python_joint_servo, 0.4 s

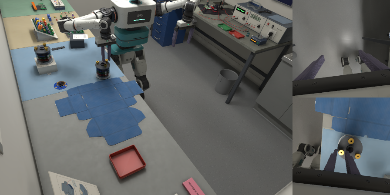R joints 76 81 -57 126 -81 106 -134, 332 -353 121, 0 1 -100, 0 -100 -1, 29. L joints 123 29 -104 81 -62 97 -129, 490 155 235, 0 0 -100, 0 -100 0, 128. Torso joints 294. Base. Camera 1495 -835 948, -59 44 -68, 51 85 11
right.servo_j([1.319, 1.413, -1.000, 2.192, -1.408, 1.849, -2.346])
right.gripper.move(0.029)
left.servo_j([2.141, 0.503, -1.808, 1.417, -1.089, 1.698, -2.256])
left.gripper.move(0.128)
torso.move(0.294)
base.move(0.000, 0.000, 0.000)

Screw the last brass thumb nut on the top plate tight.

right.servo_j([1.319, 1.405, -1.000, 2.184, -1.411, 1.852, -2.347])
right.gripper.move(0.000)
